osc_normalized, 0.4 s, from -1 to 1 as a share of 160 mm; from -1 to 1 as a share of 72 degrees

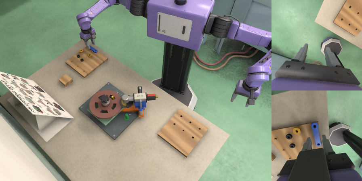R 243 -540 878, 0 0 -100, -96 28 0, 39. L 401 451 1022, 0 0 -100, 1 -100 0, 59. Base. Camera 1121 276 1965, -50 -28 -82, -43 90 -4

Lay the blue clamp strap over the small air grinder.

[0.007, 0.003, -0.152, 0.000, 0.000, 0.000, 0.18, 0.000, 0.000, 0.000, 0.000, 0.000, 0.000, -0.26, 0.000, 0.000, 0.000]
